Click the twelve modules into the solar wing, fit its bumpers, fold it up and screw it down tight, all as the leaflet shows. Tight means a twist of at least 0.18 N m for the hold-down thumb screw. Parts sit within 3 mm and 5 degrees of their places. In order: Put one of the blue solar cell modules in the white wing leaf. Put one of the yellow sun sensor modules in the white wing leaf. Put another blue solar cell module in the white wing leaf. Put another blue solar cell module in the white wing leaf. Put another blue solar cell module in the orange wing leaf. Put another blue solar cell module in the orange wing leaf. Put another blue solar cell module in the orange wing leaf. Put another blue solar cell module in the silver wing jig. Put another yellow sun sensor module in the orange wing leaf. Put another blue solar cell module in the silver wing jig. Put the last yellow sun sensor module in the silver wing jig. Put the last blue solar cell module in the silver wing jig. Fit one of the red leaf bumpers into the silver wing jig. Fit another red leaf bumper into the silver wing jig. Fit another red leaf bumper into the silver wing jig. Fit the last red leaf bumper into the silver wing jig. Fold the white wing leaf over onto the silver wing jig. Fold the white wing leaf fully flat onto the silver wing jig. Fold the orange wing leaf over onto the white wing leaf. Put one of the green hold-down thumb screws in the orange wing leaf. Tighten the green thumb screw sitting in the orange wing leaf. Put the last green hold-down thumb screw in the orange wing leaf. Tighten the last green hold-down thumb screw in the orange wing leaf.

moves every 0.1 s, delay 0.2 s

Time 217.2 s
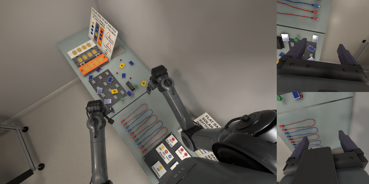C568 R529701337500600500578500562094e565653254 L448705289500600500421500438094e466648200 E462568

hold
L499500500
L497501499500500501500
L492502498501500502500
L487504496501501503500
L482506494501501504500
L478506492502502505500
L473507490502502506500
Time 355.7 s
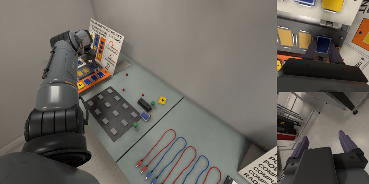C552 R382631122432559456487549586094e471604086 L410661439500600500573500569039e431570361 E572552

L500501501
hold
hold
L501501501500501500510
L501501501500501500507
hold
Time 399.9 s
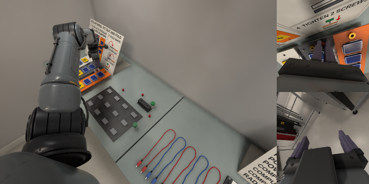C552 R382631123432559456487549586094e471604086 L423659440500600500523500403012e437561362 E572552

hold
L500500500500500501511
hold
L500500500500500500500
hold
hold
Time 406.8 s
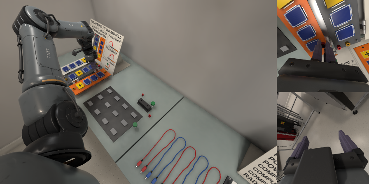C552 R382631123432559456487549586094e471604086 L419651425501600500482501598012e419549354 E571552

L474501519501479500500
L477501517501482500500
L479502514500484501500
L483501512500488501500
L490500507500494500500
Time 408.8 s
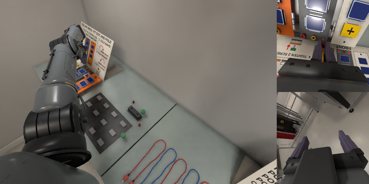C552 R382631122432559456487549586094e471603086 L397652439500600500432500573012e428573361 E571552

hold
hold
L499507499
L499513500501500501500
L499514500
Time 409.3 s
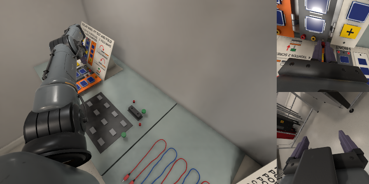C552 R382631122432559456487549586094e471603086 L397652439500600500432500573012e428573361 E572552

L500512500
L500509500
L500506500
L500506500
L500506500
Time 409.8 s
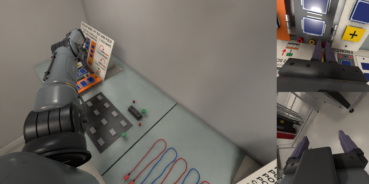C552 R382631122432559456487549586094e471604086 L397658439499600501432499573012e428577361 E572552

hold
L500501500
hold
hold
L500500500500500500511
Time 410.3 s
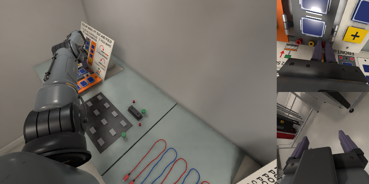C552 R382631123432559456487549586094e471604086 L397660439499600501432499573012e428578360 E572552

hold
hold
hold
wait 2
L500495500
L500487500
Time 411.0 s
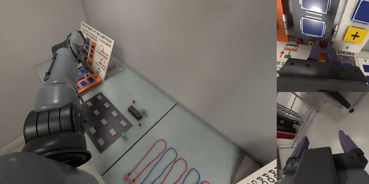C552 R382631123432559456487549586094e471604086 L397660439499600501432499573023e428578360 E572552

L500481501
L500480500
L500485499
L500494499
L500499499
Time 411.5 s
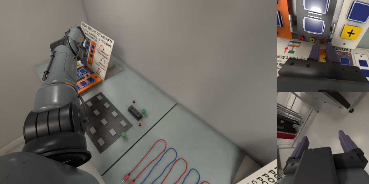C552 R382631123432559456487549586094e471604086 L397653439499600501432499573023e428574361 E572552

hold
hold
hold
Le497493499
Le495487498
Le495485497
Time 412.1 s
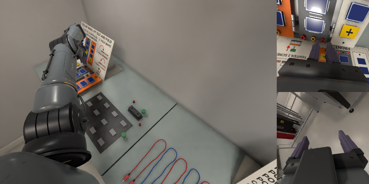C552 R382631123432559456487549586094e471604086 L397651439499600501432499573023e428573361 E572552

Le495486498
Le496488498
Le497489498
hold
hold
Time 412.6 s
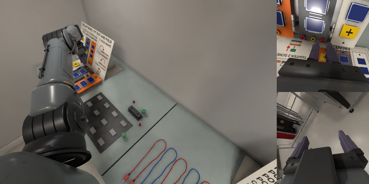C552 R382631122432559456487549586094e471604086 L397651439499600501432499573023e426566360 E572552

hold
L508500493500500500503
L517500485e500466495
L526498476e501455492
L532499469e502454488
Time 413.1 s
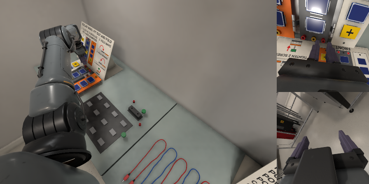C552 R382631123432559456487549586094e471603086 L398651438499600501431499573023e425562359 E572552

L537499465e501458486
L538499463e502463486
L538499463
L538499464
L538499464
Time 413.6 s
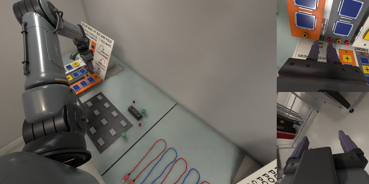C552 R382631122432559456487549586094e471603086 L416651421499600501432498573026e426538352 E572552

L538499464
L539500465
L540502467e505488494
L541503468499500499500e507491496
L541503468
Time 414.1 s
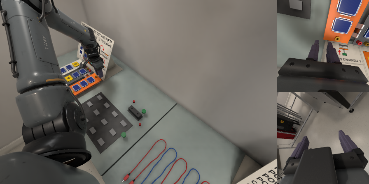C552 R382631122432559456487549586094e471604086 L437650402499600501432499573026e426526346 E572552

L542504469
L543505470
L543505470
L543505471
L543506471
